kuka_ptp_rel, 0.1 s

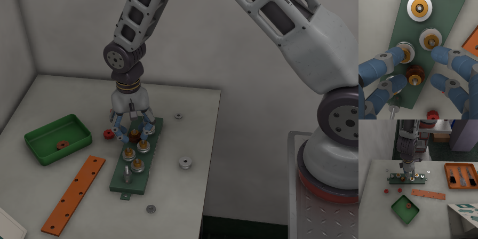R joints 19 43 111 1 26 -41, 719 -161 96, 0 1 -100, 93 37 0, 30, tips 19 -23 147, 18 23 147, -18 23 147, -18 -22 147. Torso joints 506. Base. Camera 441 735 972, 13 -73 -67, -99 -16 -2

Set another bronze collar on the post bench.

PTP_REL {A1 0.59, A2 0.67, A3 -1.22, A4 0.23, A5 0.45, A6 -12.21}
GRIP(29.8)
